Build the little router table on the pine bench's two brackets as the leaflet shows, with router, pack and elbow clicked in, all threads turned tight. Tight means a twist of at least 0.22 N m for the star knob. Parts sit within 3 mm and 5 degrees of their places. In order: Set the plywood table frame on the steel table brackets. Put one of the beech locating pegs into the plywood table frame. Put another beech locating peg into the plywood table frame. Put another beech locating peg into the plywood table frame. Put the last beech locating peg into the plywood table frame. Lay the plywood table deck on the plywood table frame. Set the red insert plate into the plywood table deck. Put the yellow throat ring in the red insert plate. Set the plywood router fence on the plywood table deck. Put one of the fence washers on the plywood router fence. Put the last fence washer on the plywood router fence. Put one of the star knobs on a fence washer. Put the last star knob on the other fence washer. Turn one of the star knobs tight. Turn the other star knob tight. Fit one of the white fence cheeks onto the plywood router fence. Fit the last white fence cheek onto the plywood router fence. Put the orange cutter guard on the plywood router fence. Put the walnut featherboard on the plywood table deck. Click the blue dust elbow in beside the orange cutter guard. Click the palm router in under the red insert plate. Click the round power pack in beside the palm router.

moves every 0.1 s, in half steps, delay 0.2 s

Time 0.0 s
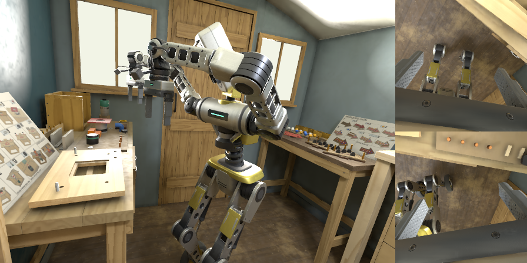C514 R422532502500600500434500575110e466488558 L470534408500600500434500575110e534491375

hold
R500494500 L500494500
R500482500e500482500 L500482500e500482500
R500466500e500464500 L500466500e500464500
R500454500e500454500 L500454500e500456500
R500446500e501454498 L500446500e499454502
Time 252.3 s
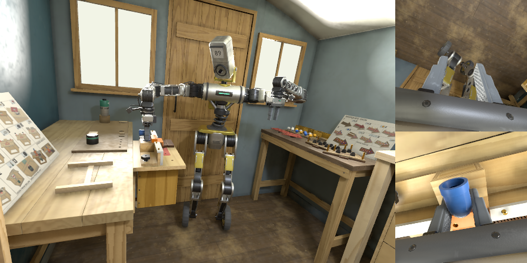C514 R443575485501600501469500595028e433518556 L616542531500600499415499448042e672504574

R500492500
R500484500
R500494500
R500510500
R500516500
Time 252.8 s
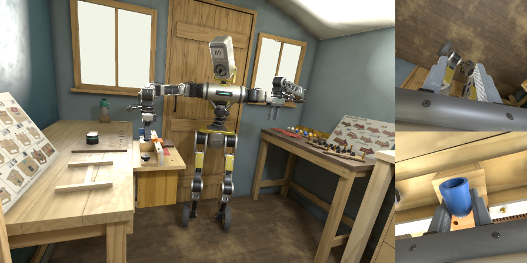C514 R443573485501600500469500595028e433517557 L616542531500600499415499448042e672504574

R500512500
hold
hold
R500510500
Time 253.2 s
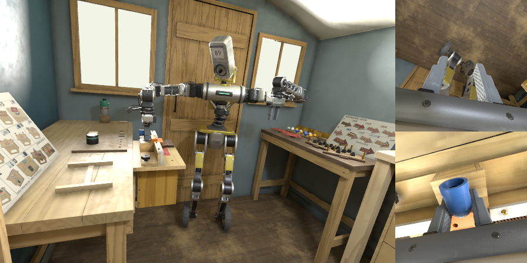C514 R443575485501600501469500595028e433518556 L616542531500600499415499448042e672504574

R500518500
R500524500
R500532500
hold
hold
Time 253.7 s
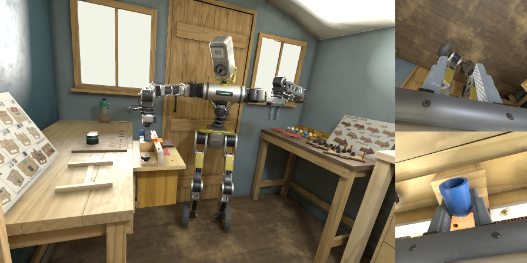C514 R443576485500600500469500595028e433518556 L616542532500600499415499448042e672504574

hold
R500520500
R500510500
R500506500
R500502500
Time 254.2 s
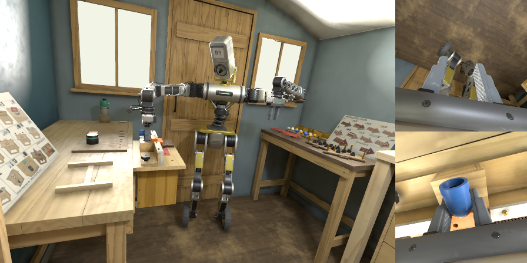C514 R443576485500600500469500595028e433518556 L616542531500600499415499448042e672504574

R500500500
hold
hold
R500498500
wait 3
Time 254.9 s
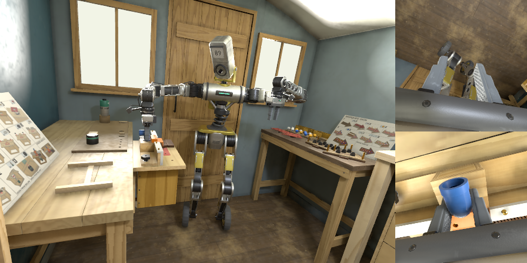C514 R443575485501600501469500595028e433518556 L616542531500600499415499448042e672504574

R500490500
R500480500
R500476500
R500478500
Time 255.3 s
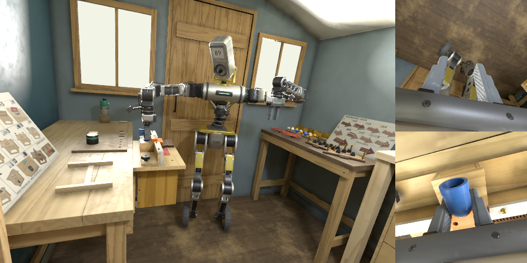C514 R443573485501600500469500595028e433517557 L616542531500600499415499448042e672504574

hold
R502496501
hold
R500500500
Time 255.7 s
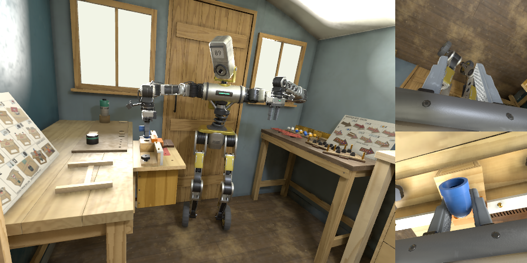C514 R443570485501600501469500595028e433517557 L616542531500600499415499448042e672504574

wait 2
R500510500
R500520500e501502498
R498526499e500502500
R498526499
